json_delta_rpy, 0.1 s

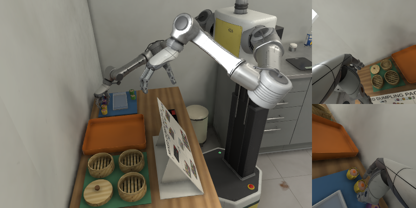R 779 -397 894, 2 1 -100, 96 29 2, 28, tips 14 20 134, 16 81 135, 7 47 80, -11 43 71. L 625 256 1329, 0 0 -100, -100 0 0, 104, tips 9 10 133, 25 -112 135, 7 -113 135, -11 -113 131. Base. Camera 921 1012 1769, -29 -79 -55, -92 38 -6

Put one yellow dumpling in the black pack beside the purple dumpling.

{}
